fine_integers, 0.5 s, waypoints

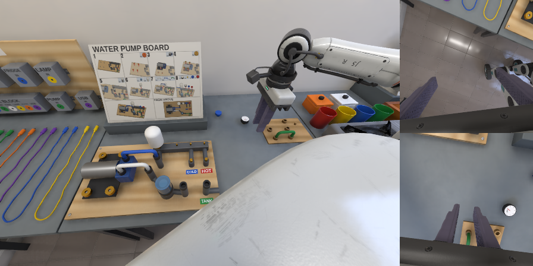R 317 -428 133, 0 1 -100, 87 -50 0, 30. L 330 430 270, 0 0 -100, 0 -100 0, 128. Base. Head -34 49. Camera 135 -44 509, 54 -37 -76, -56 -83 0
31696,-42790,13345,-27162,-15670,-59,3029,32970,43044,26984,31394,6,10,12800,0,0,0,-5946,8561

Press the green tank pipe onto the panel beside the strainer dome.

26219,-58121,9310,-27200,-15710,14,3029,32967,43046,26983,31410,5,12,12800,-4,2,-2,-5942,8560
